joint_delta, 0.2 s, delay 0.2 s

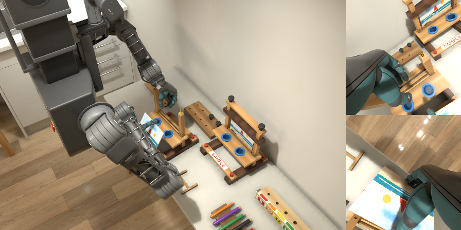R joints 27 25 -84 131 11 -107 -95, 286 -23 166, 84 3 -55, -55 -3 -84, 96, tips 15 -17 120, 21 110 122, 4 108 124, -12 109 121. L joints 89 26 -98 121 -117 84 -82, 388 -8 280, -27 -2 -96, -96 1 27, 26, tips 15 -26 124, 24 -67 125, 6 -67 125, -10 -41 66. Torso joints 559. Base. Camera -114 -946 1366, 34 59 -73, 85 -53 -3

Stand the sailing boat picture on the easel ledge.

R548422456416402518504500t499506501i500492502m500496501r500495501 L474463487499500520564501t500500500i500500500m500500500r500500500 B500500500
